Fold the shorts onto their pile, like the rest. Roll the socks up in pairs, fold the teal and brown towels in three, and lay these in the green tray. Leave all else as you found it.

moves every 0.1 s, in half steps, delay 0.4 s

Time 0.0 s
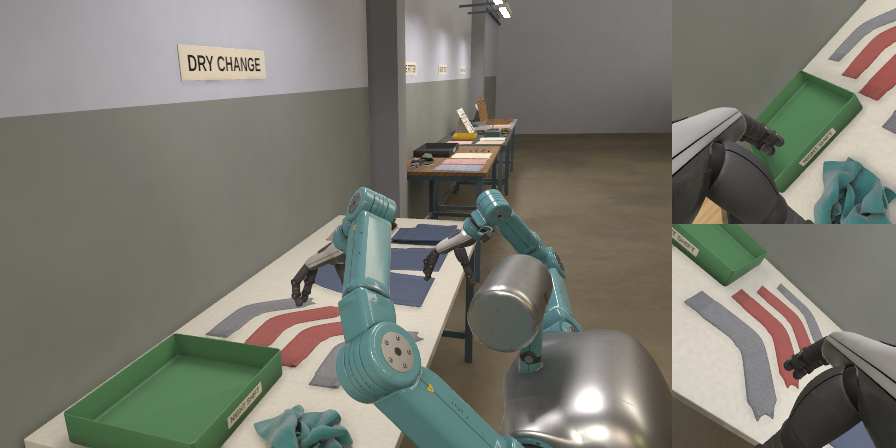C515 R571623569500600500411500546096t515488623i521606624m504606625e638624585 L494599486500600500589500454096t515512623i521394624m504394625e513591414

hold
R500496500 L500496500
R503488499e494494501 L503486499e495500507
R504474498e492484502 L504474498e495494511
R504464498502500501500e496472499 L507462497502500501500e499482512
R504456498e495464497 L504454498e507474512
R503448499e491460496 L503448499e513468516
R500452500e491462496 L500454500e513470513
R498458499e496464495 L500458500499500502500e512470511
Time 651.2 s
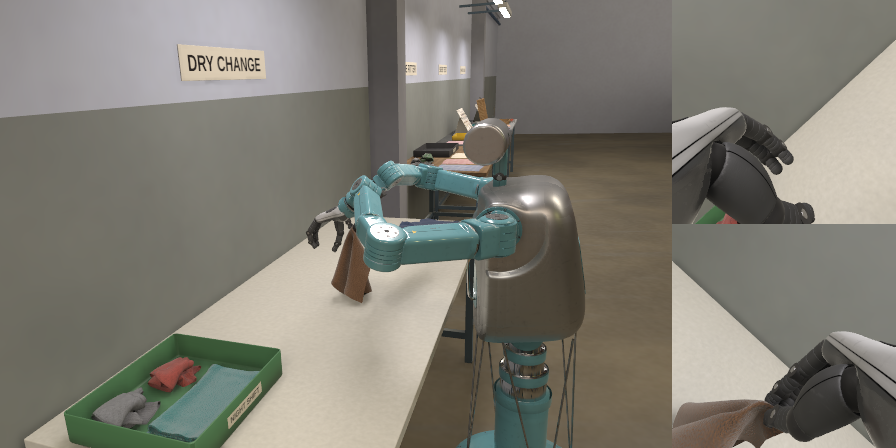C515 R511616683485599506408484535000t514536625i522551626m506551626e585585728 L490614625483598506592518465044t515483624i521424625m504424626e527590542

R515548542499500497500 L519528518
R514548543499500497500 L519528518499500497500
R515546542499500497500 L519530518e497506515
R517544543499500497500 L519528518499500497500
R517542543 L520526521
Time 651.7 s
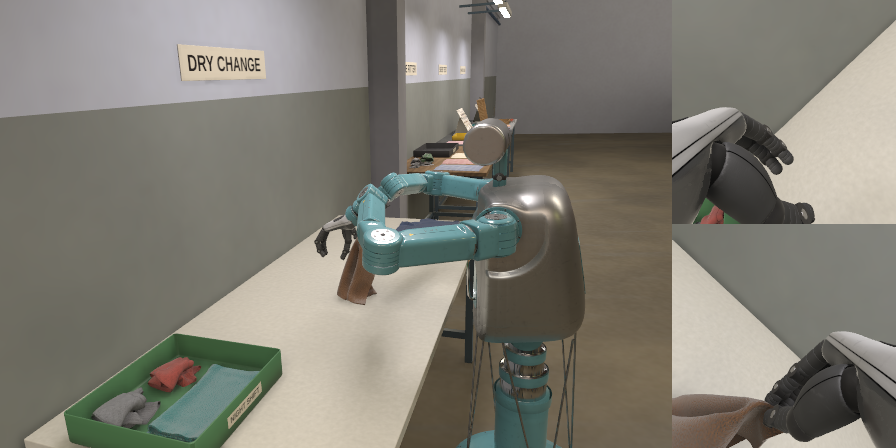C515 R515627693487599505407486535000t514536625i522551626m506551626e593592737 L495622629486599505593515465044t515483624i521424625m504424626e525594546

R515542542499500497500e535512519 L519526522
R513540541e532508517 L517526521499500497500
R514538539499500497500 L517526521
R514538539 L516526523499500497500
R513534538498500499500 L516522526498500499500
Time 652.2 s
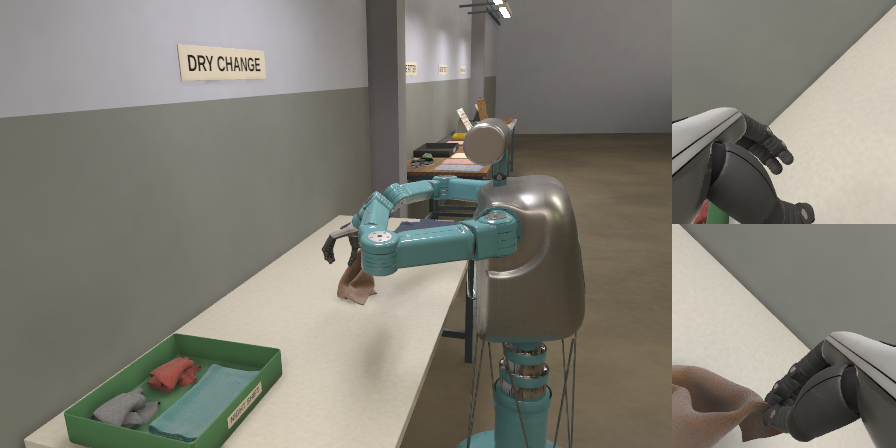C515 R520640704489599504407489535000t514536625i522551626m506551626e603599743 L500629634488599505593513465044t515483624i521424625m504424626e524596550

R512534535498500499500 L515522525498500499500
R511532534499500497500 L515522525499500497500
R512530532 L513522523499500497500
R511526530 L512520521
R511524527498500499500 L512518521
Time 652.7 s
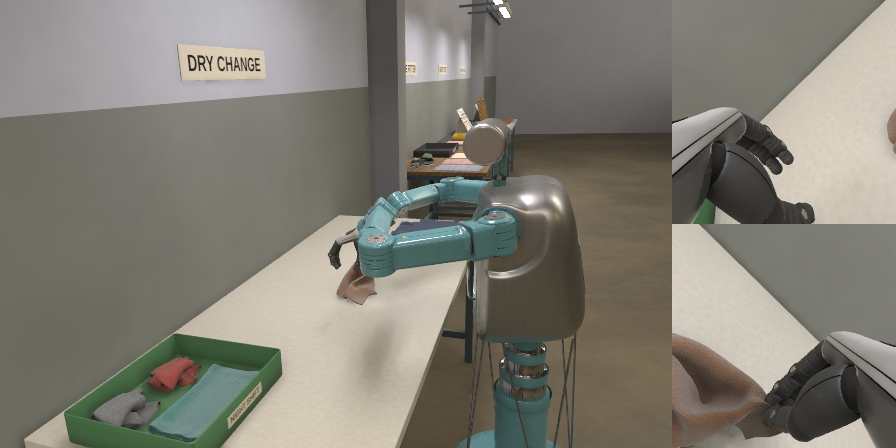C515 R524651716491600503407491535000t514536625i522551626m506551626e611602747 L505636641490599504593511465044t515483624i521424625m504424626e524600557

R509520523 L511516520499500497500
R504512515
L502502504500500500500
hold
R501500498
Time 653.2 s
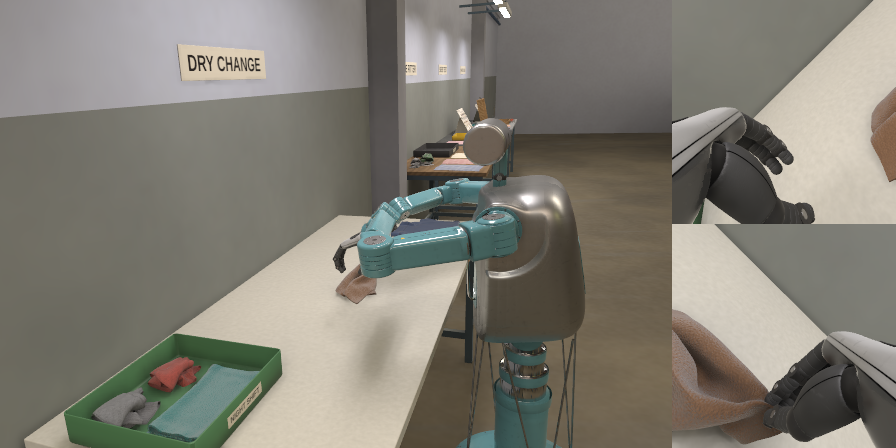C515 R527658723493600502407493535000t514536625i522551626m506551626e617604749 L508642646491600503593509465044t515483624i521424625m504424626e524603563

hold
R500500500501500498500 L500500500500502500500m500501500
L499502504500508500500t500499500i500501500
L499504509500516500500
L499506512500520500500e500496490
L499506512500522500500
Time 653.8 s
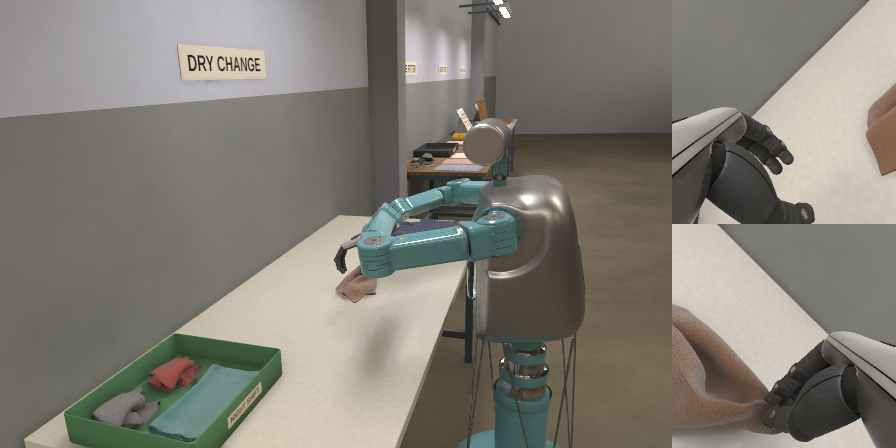C515 R527659725493600502407493535000t514536625i522551626m506551626e618604750 L509642647492600503593509465044t515483624i521424625m504424626e524604565

L499506512500524500500
L500508514500528500500
L500510517501530498500
L500510517501530498500
L500512517502530501500
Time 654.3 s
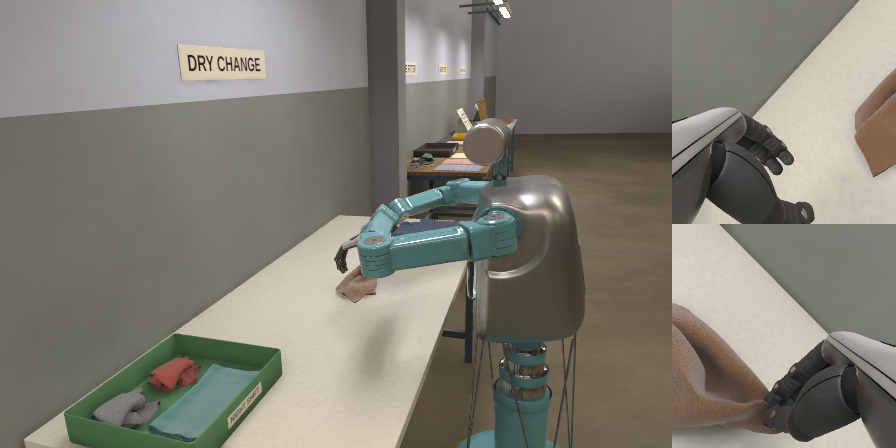C515 R527659725494600503407493535000t514536625i522551626m506551626e618604749 L509643650492600504588509452042t515482624i521425625m504425626e524603563

L500514517502532501500
L502516518500534500500
L499514519500534500500
L501516520501536498500e500498500
L501518520501536498500
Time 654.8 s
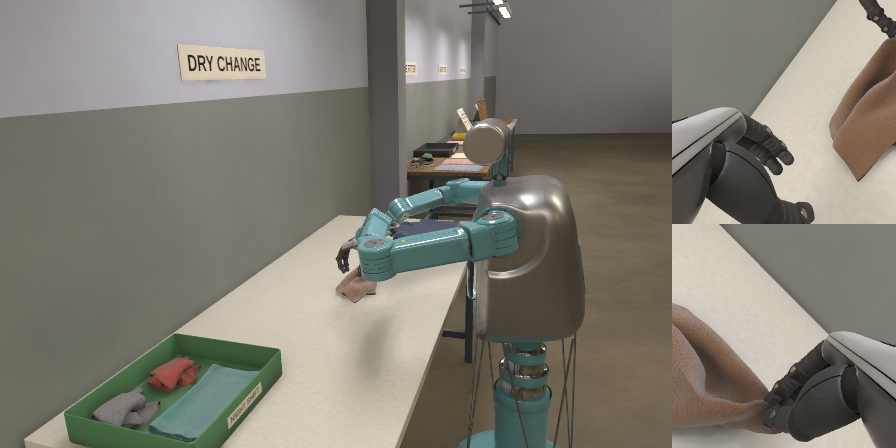C515 R527659725494600503407493535000t514536625i522551626m506551626e618604749 L509646654494600506572509431042t515482624i521425625m504425626e524605561

L500516522500536500500
L500518522500538500500
L500518522500538500500
L502520521500536500500
L501520523500536500500
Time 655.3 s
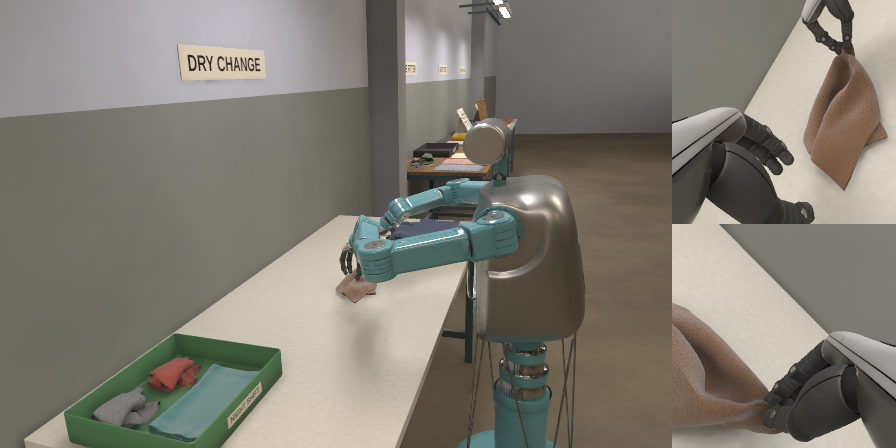C515 R527659725494600503407493535000t514536625i522551626m506551626e618604749 L509650659496600508546508412042t515482624i521425625m504425626e524605561

L500520524500536500500
L500520524500536500500
L502522526499536502500
L501522523499534502500
L501524520500534500500
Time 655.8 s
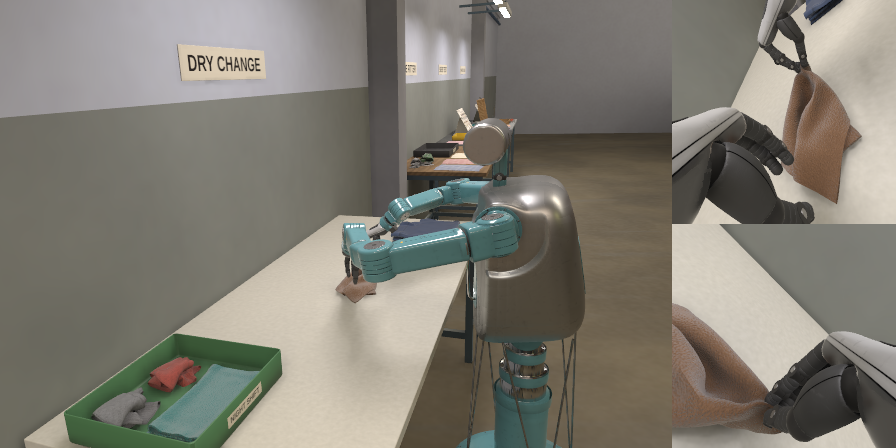C515 R527659725494600503407493535000t514536625i522551626m506551626e618604749 L510655665499600508517508402042t515482624i521425625m504425626e524608567

L500524517500532500500
L503528514499530502500
L502528511499528502500
L500530507500526500500
L499532504500520500500
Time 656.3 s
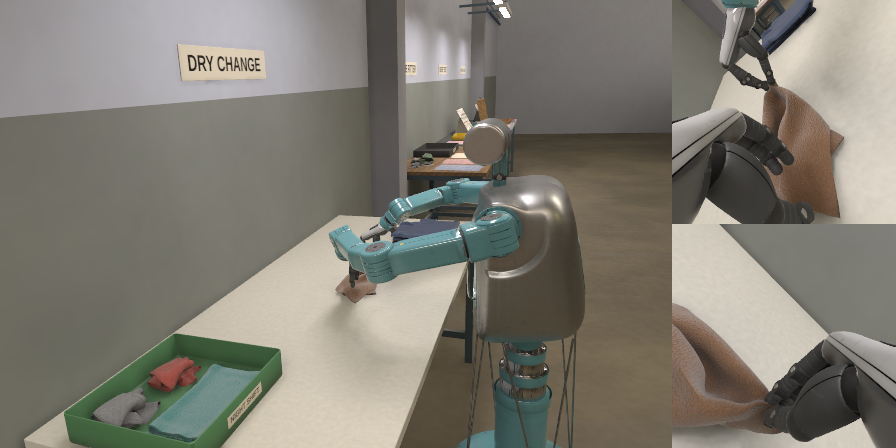C515 R527659725494600503407493535000t514536625i522551626m506551626e618604749 L510661672502600507482507402042t515482624i521425625m504425626e527612578

L501536503502514501500
L502536501501512503500
L500532500499510502500
L500520500
L500508500500502500500
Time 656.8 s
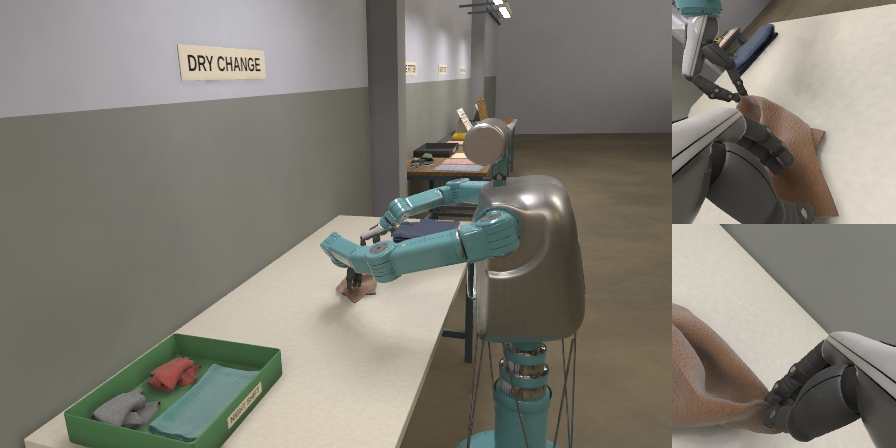C515 R527659725494600503407493535000t514536625i522551626m506551626e618604749 L511669674504600506458507409042t515482624i521425625m504425626e531616589

L500504500m501499500
hold
hold
L500504500501498498500
L498506499505498496500
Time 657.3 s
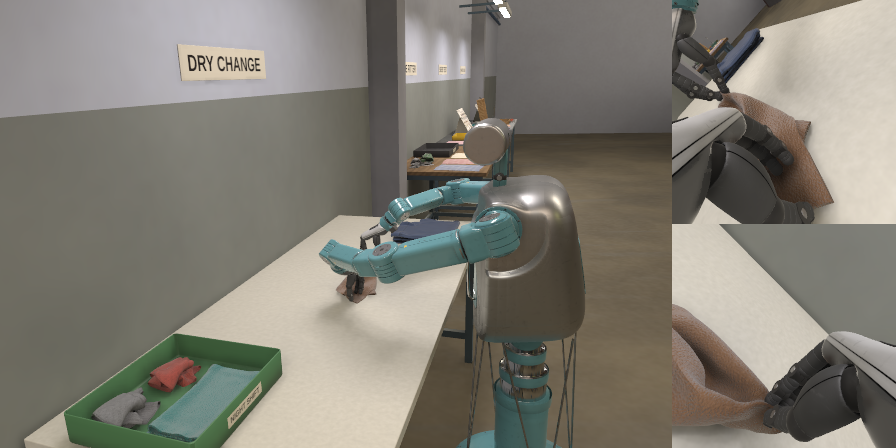C515 R527659725494600503407493535000t514536625i522551626m506551626e618604749 L511675674503600507452507413042t515482624i521425625m504425625e533619594

L498506499509500494500
L498506499509500494500
L498506499
Li500499500m499498501
L500506500500500500500
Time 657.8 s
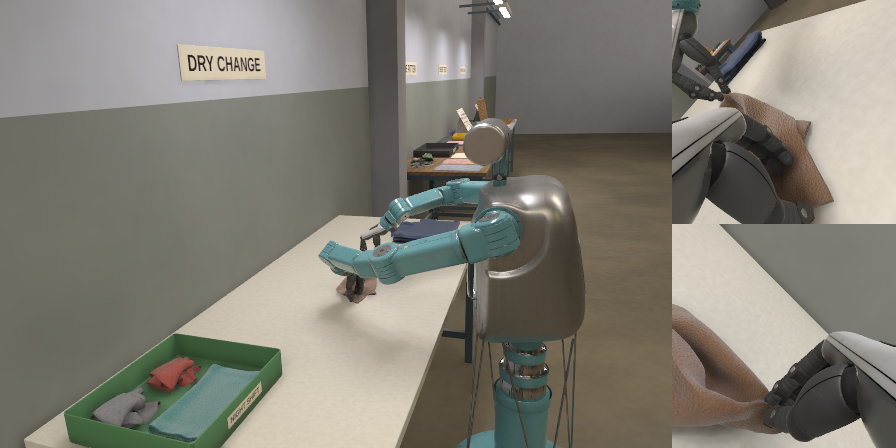C515 R527659725494600503407493535000t514536625i522551626m506551626e618604749 L511675674504600508452509412042t515482624i521425625m505425625e533619593

hold
hold
L499506497500498500500t500498501i500503500m500502501
L501506496t500496500i500505500m500505500
L499508494t500495500i500505500
L497508493t501495500i500505500m500506500
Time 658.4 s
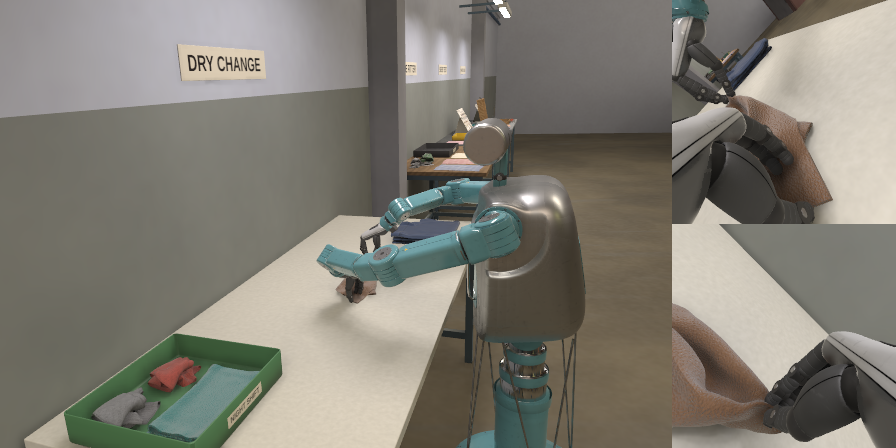C515 R527659725494600503407493535000t514536625i522551626m506551626e618604749 L511676674507599513452515413042t515482624i521424625m504425625e534621593

Lt501496500i500505500m500505500
L498506496t501496500i500505500m500505500
L498506496t501496500i500506500m500506500
L499506494501500498500t500496500i500506500m500506500
L499506494t500496500i500506500m500506500
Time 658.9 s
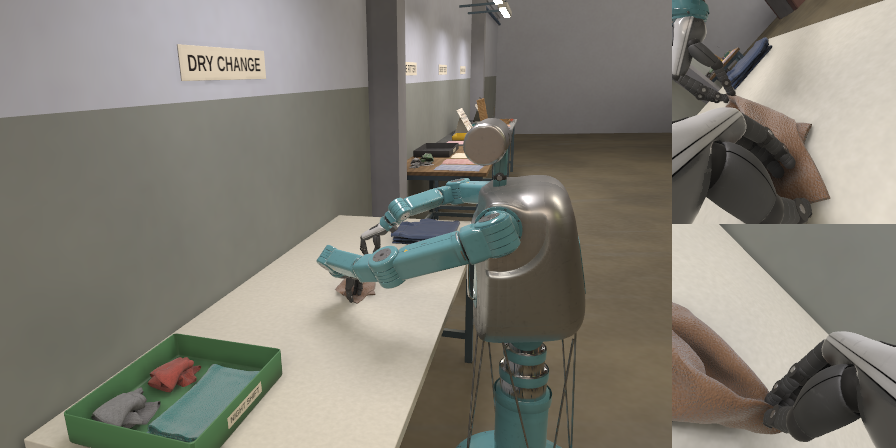C515 R527659725494600503407493535000t514536625i522551626m506551626e618604749 L510676673507599513453515413033t514478624i521430625m504429625e533621591

L499506494t500496500i500506500m500506500
L496506495t501495500i500506500m500506500e497494498
L496506495t501495500i500507499m500506499
L496506492t500495500i500507499m500507499
Lt500495500i500507499m500502499
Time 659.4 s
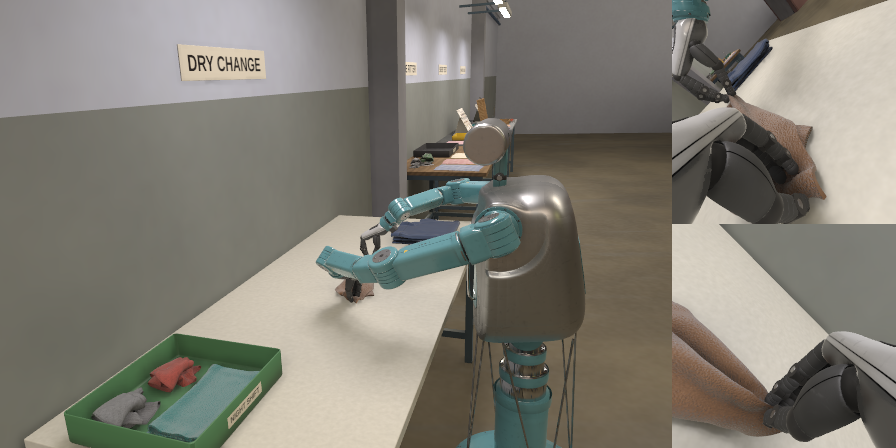C515 R527659725494600503407493535000t514536625i522551626m506551626e618604749 L510676673508599514453516413021t514473624i521438626m504436626e533621591

L496506492t500494500
L496506492t501494500i499506499
Lt501494500i499506499
Lt501493499i499502499m500501500
Lt501496499i500504499
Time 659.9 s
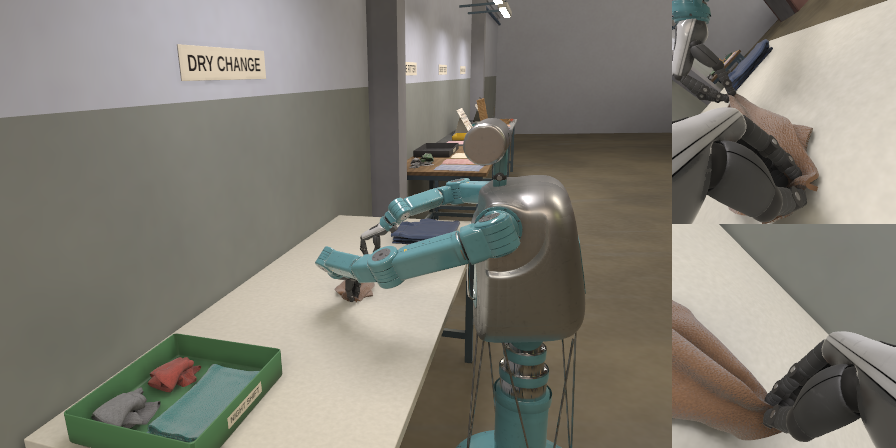C515 R527659725494600503407493535000t514536625i522551626m506551626e618604749 L509676672508599515453516413008t514467625i522447626m504442625e532621590

Lt502485495i499511496m501506498
Lt503474490i498518492m501509496
Lt504467485i497523489m501512495
hold
Lm500509496
hold
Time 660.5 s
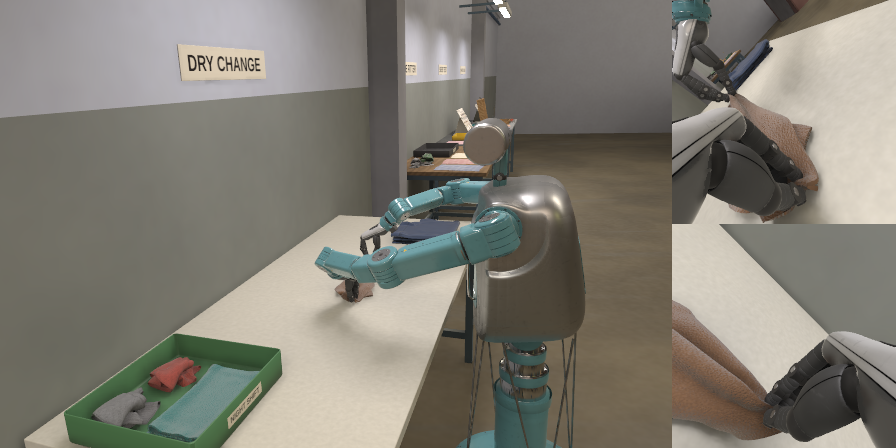C515 R527659725494600503407493535000t514536625i522551626m506551626e618604749 L509676671508599514453516413006t514465625i521448626m504440626e532621589

hold
R500498500 L500496500
R500496500 L501484503497500501500
R500492500 L501474506
R499492497 L501466506
R498490496 L501462503499496502500
R498488496 L499460502499494502500
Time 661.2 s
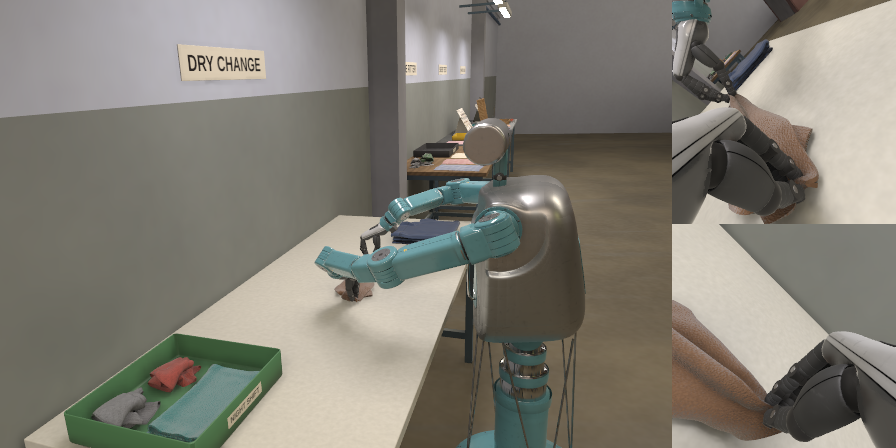C515 R527659725494600503407493535000t514536625i522551626m506551626e618604749 L509675671508599514453516413002t515463625i522448626m504443625e532620589

R497486498 L497458501500492500500
R497486498499500502500 L497454501501492498500
R495486497 L497456498500490500500
R493486495 L493456495500490500500
R491484496502500501500 L492458494500492500500
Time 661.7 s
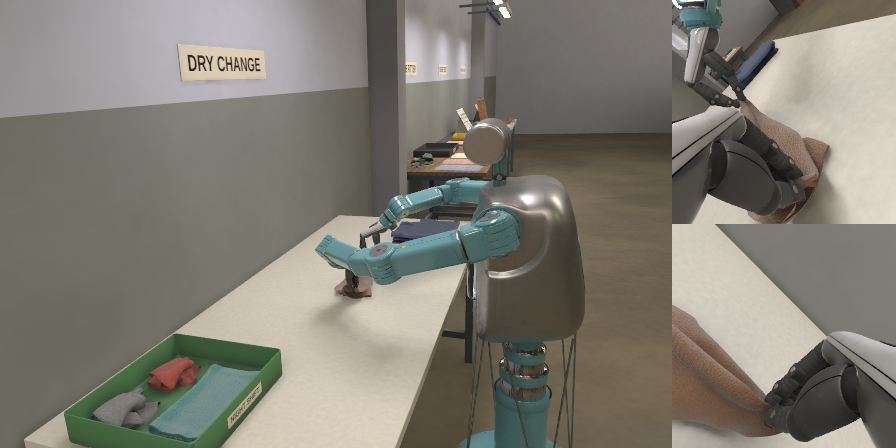C515 R527656724494600503407493535000t514536625i522551626m506551626e618603749 L509666672506599513455514412002t515463625i522448626m504444624e530617587

R489484498 L492460494498492499500e490474486
R492484497e491488499 L492462494500492500500e490474486
R492486497 L490464493500492500500
R492486497 L490470490500494500500
R494490498 L491476492500494500500
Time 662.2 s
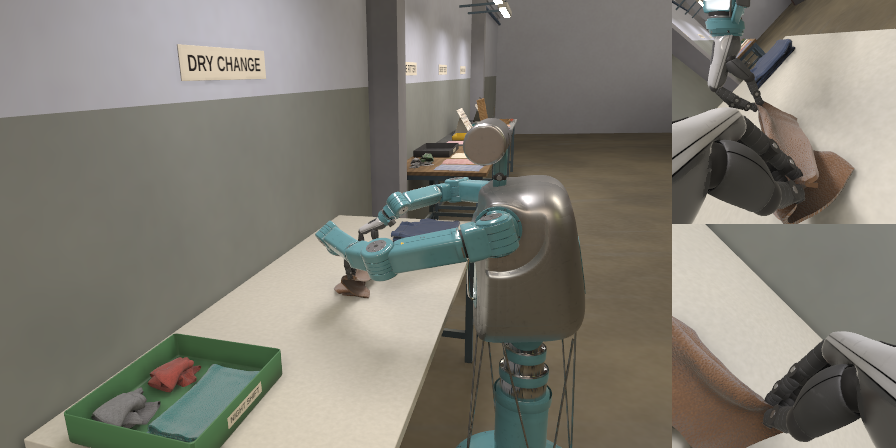C515 R525652723492600503407492535000t514536625i522551626m506551626e616602749 L508654672505599514463515408002t514463625i522448626m504444624e527612582

R496494499 L493484495
hold
hold
R500500500499500502500
hold
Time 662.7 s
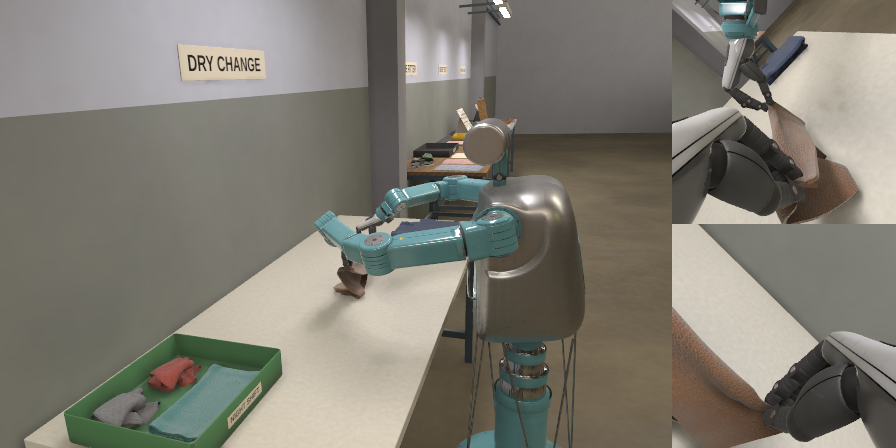C515 R523649723492600503407492535000t514536625i522551626m506551626e614600749 L505646670505599514468515406002t514463625i522448626m504444624e525607579

hold
hold
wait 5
R495492497502500501500 L494486498500498500500
R488482492 L487470494501494498500
R482476490502500501500 L481460492503492499500
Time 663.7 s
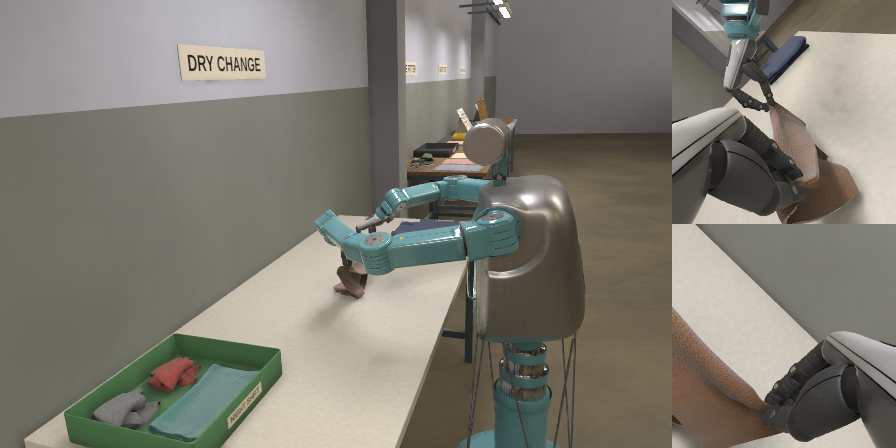C515 R523649722492600503407491535000t514536625i522551626m506551626e614600749 L505646670505599514469515406002t514463625i522448626m504444624e525607579

R482474488501500503500 L480456491503490499500
R480470486502500504500 L478450490503490499500
R479466485 L478446490503490499500
R475464483502500504500 L475444487503488499500
R475464483 L473444486503488499500t505469486e495462489
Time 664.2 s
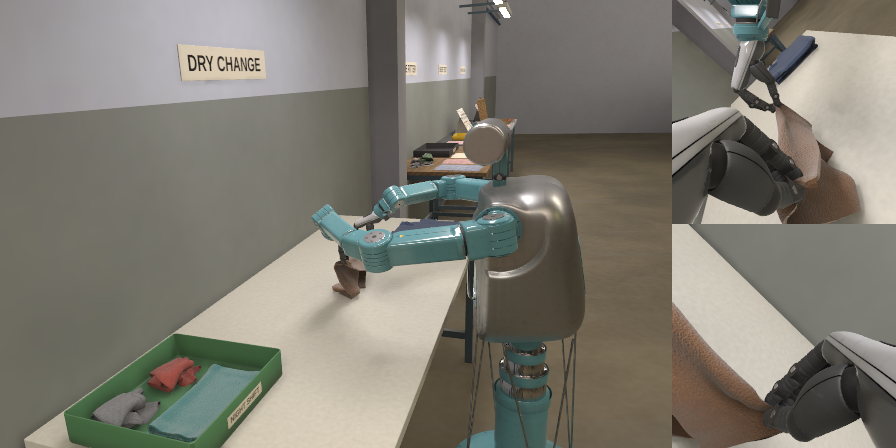C515 R520645721491600504407490535000t514536625i522551626m506551626e612599748 L502639669504599515473516405002t514463625i522448626m504444624e525604578

R474462482502500504500 L472440488503486499500e497462491
R474462482502500504500 L470440487503484499500
R472460481501500506500 L471442485503482499500
R473460479501500506500e472478484 L472444484503482499500
R473460479502500504500 L474444485504480501500
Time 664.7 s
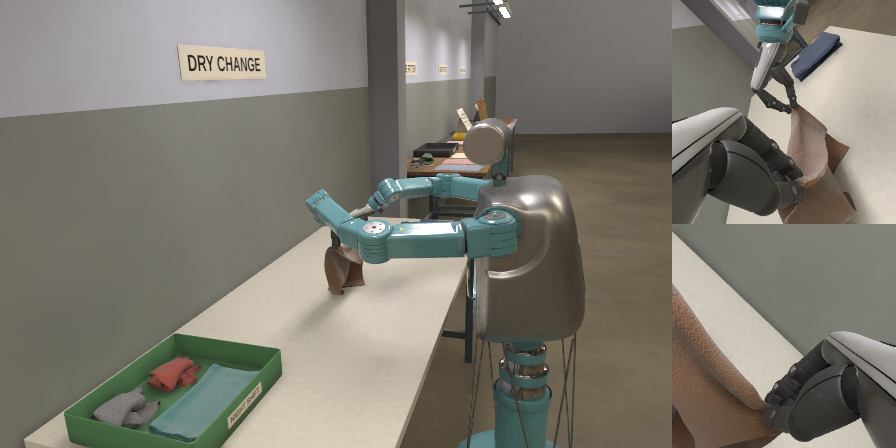C515 R514636717488599505407487535000t514536625i522551626m506551626e606597745 L496625666503598518483519403002t514463625i522448626m504444624e524597575

R475464480502500504500 L472446484504480501500
R476466481502500504500 L474452485503482499500
R477468484502500504500 L477456487503484499500
R479470485502500504500 L479462488502486501500
R483474486502500504500 L481468489502488501500
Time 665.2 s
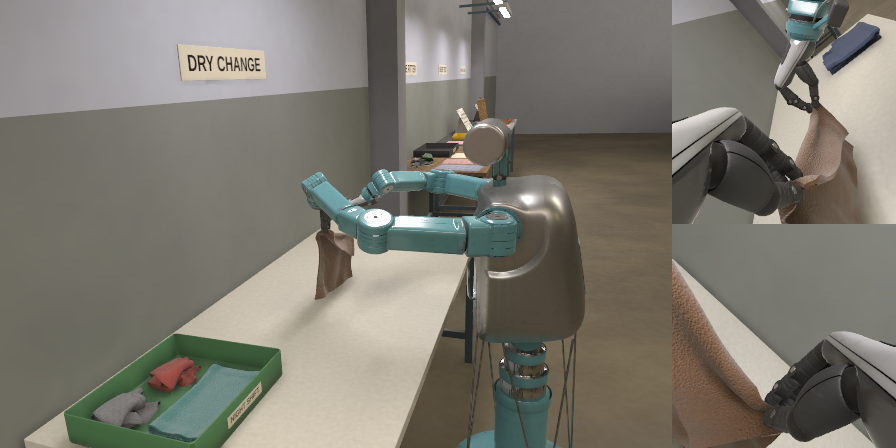C515 R507625712484598507408483535000t514536625i522551626m506551626e599592741 L488609662500598522500522402002t513463625i522448626m504444624e523589572

R490486490501500503500 L490480493
R497496498 L497492498
hold
hold
R500500500
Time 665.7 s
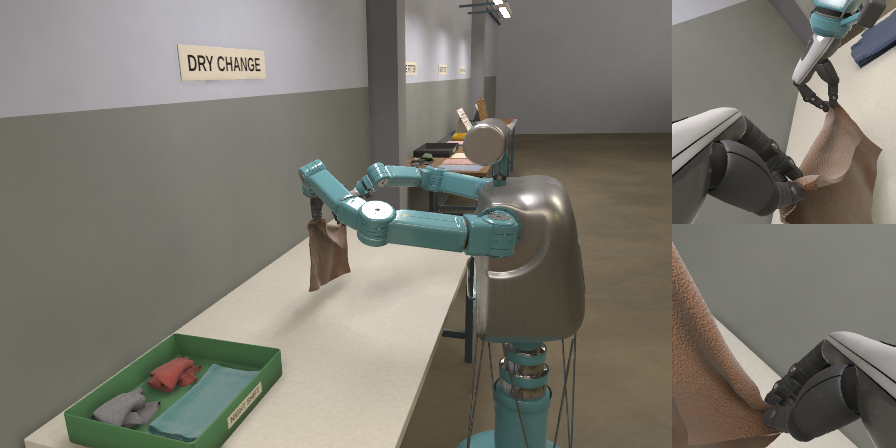C515 R501618708481598508408479535000t514536625i522551626m506551626e593589737 L483600659498597524512524404002t513463625i522448626m504444625e524584571

hold
hold
hold
hold
hold
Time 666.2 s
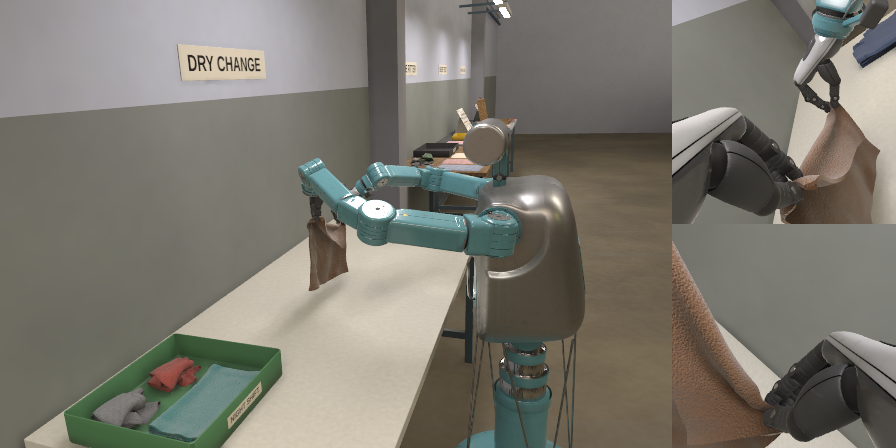C515 R501618707480598508409479535000t514536625i522551626m506551626e593589737 L482599659498597524512524404002t513463625i522448626m504444625e524583571

hold
hold
hold
hold
hold
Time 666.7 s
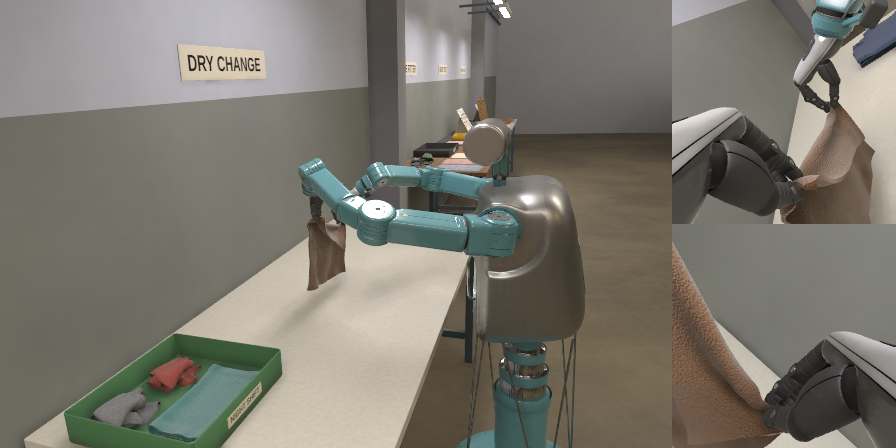C515 R501618707480598508409479535000t514536625i522551626m506551626e593589737 L482599659498597524512524404002t513463625i522448626m504444625e524583571

hold
hold
hold
hold
hold
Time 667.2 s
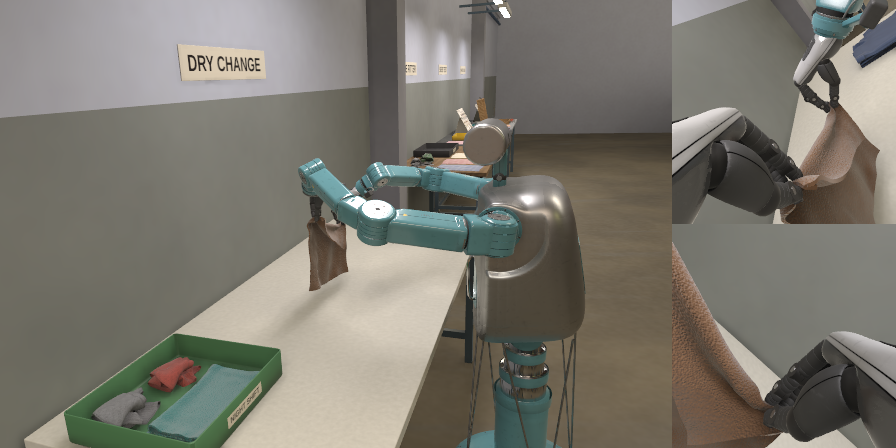C515 R501618707480598508409479535000t514536625i522551626m506551626e593589737 L482599659498597524512524404002t513463625i522448626m504444625e524583571

hold
hold
hold
hold
hold
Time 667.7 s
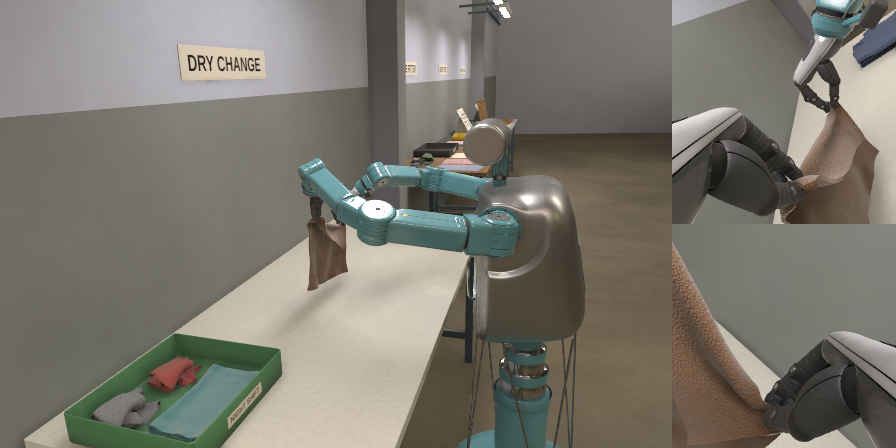C515 R501618707480598508409479535000t514536625i522551626m506551626e593589737 L482599659498597524512524404002t513463625i522448626m504444625e524583571

hold
hold
hold
hold
hold
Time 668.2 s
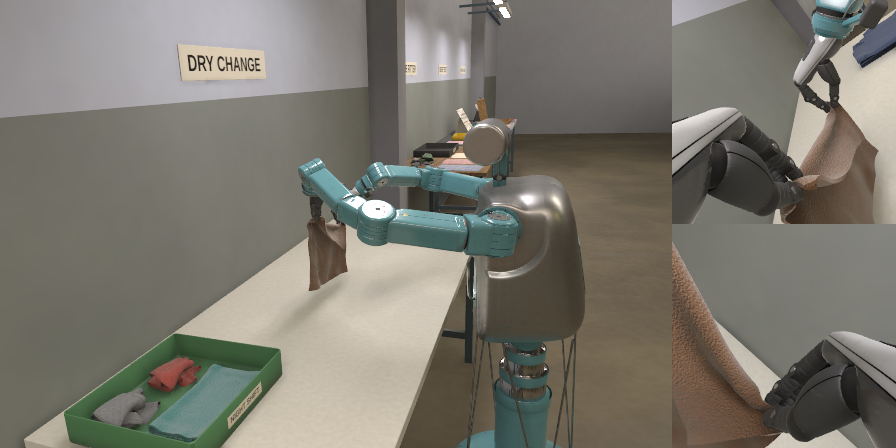C515 R501618707480598508409479535000t514536625i522551626m506551626e593589737 L482599659498597524512524404002t513463625i522448626m504444625e524583571

hold
hold
hold
hold
hold
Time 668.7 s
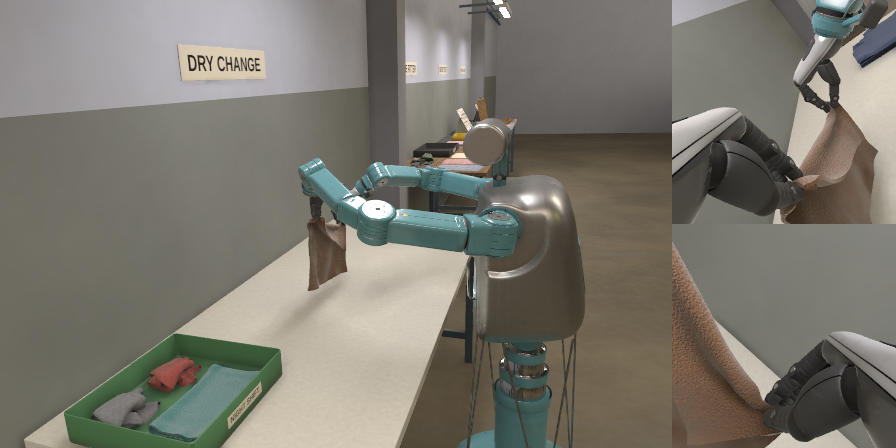C515 R501618707480598508409479535000t514536625i522551626m506551626e593589737 L482599659498597524512524404002t513463625i522448626m504444625e524583571

hold
hold
hold
hold
R499502502 L497502501
R487508505 L488516504500498500500
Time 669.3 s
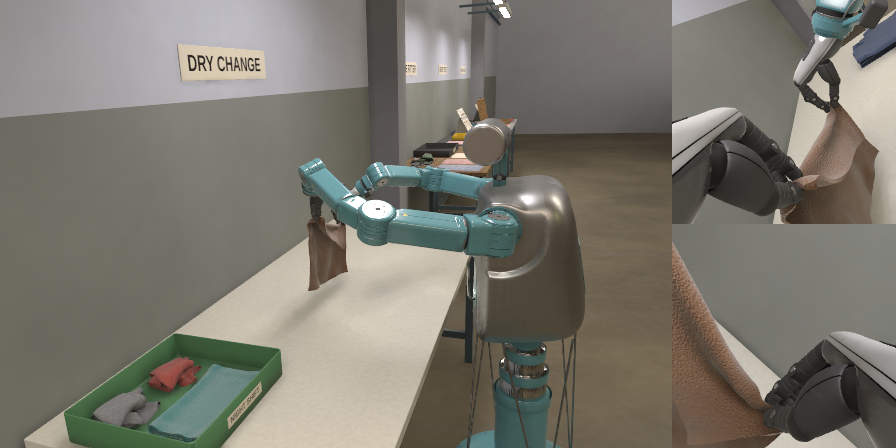C515 R501618707480598508409479535000t514536625i522551626m506551626e593589737 L482599659498597524512524404002t513463625i522448626m504444625e524583571

R477516509 L475530507500496500500
R474522509 L473540508502494501500
R479524510 L478540507501494503500e499514502
R484524506 L483540503499494502500e499512502
R489524505499498502500 L489536502500494500500e499514497
R496526502 L497536501
R506528499498500499500 L508534496499500502500
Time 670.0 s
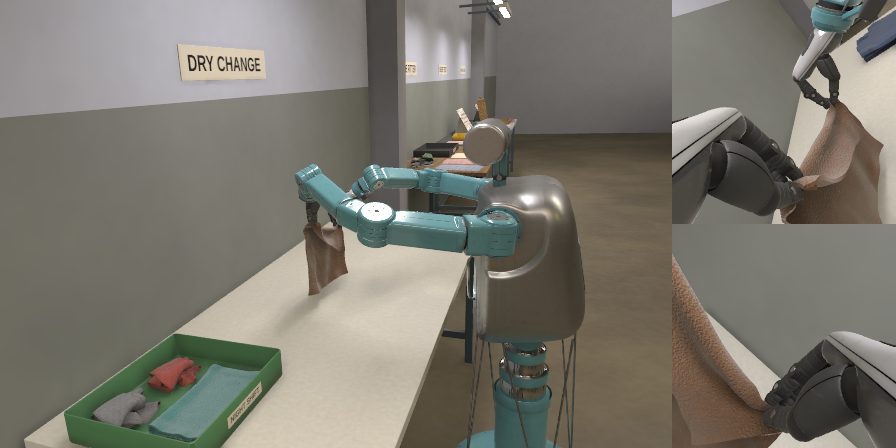C515 R497620709481598508409479535000t514536625i522551626m506551626e591590735 L478604660497597524515524404002t512463625i522448626m504444625e524586573

R524526490498500496500 L528526490499504502500
R542528485498500496500 L547524484498508499500
R548530482498500496500e522506517 L555524480498510499500
R548532482499500494500 L555530480498510499500
R546536483499500494500 L550534481498510499500
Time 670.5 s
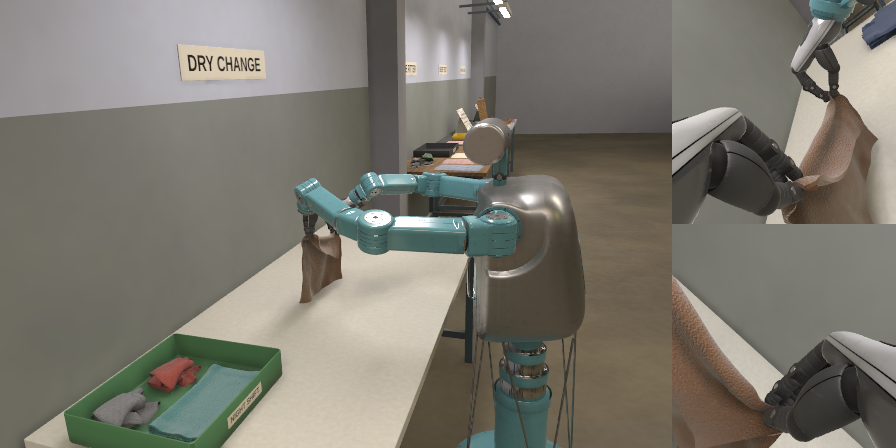C515 R495627710481598507408479534000t514536625i522551626m506551626e590593735 L477614660495597524518524405002t512463625i522448626m504444625e523590571

R543542483499500494500 L547538481498510499500
R542544485499500494500 L547540484498510499500
R543546483497500493500 L547544484497510498500e504516469
R542544485 L546544483498510499500
R542544485498500496500 L546544483498510499500
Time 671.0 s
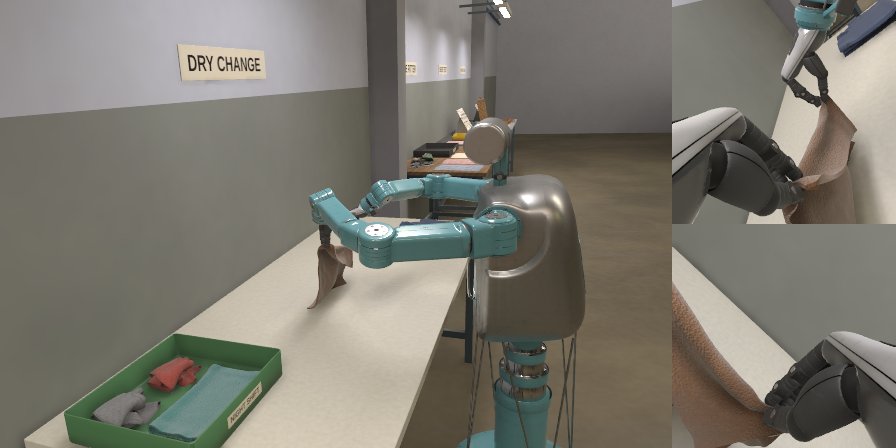C515 R506634706484599506408483534000t514536625i522551626m506551626e596596739 L489621656497597523511523403002t512463625i522448626m504444624e523595559

R539540486498500496500 L546546483498510499500
R539542486497500493500e513512506 L546546483497510501500
R538542487499500494500e511510505 L543546483497510501500
R536538486499500494500 L545546485498510499500
R532534488499500494500 L543546483498510499500
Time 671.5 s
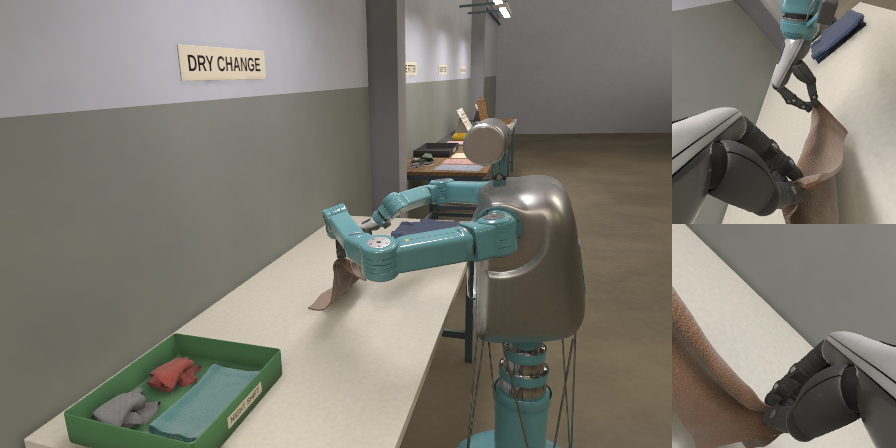C515 R518647701488599504407487535000t514536625i522551626m506551626e600602742 L502633651499598521501521402002t513463625i522448626m504444624e525601551

R527528489498500496500 L542546485498512499500
R524524490498500496500 L539546486498512499500
R522520493 L541544487498510499500e507514486
R522518493499500497500 L540542488497510501500
R519516494499500497500 L538542487497510501500
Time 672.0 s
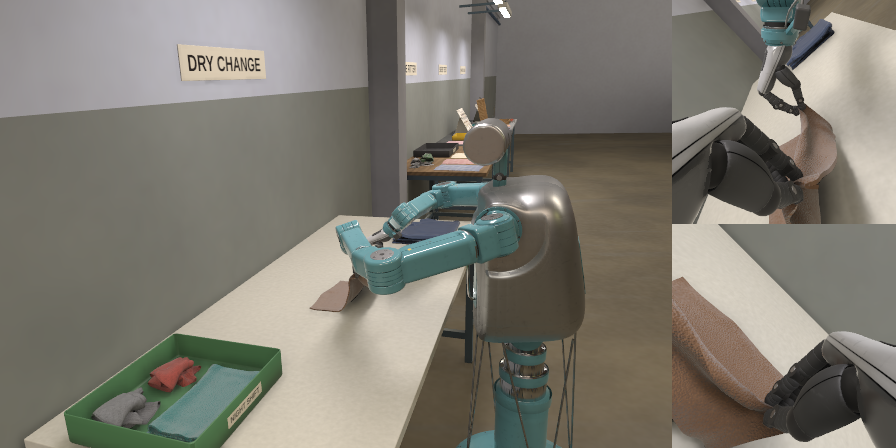C515 R528658697493600503407492535000t514536625i522551626m506551626e603606743 L514645646501598520493520402002t513463625i522448626m504444624e527607544

R513514495499500497500 L534542489500510500500
R512514496499500497500 L533540491500510500500
R511512495 L530540492497508501500
R509510497 L529538493497508501500
R507508497 L526536494498508499500
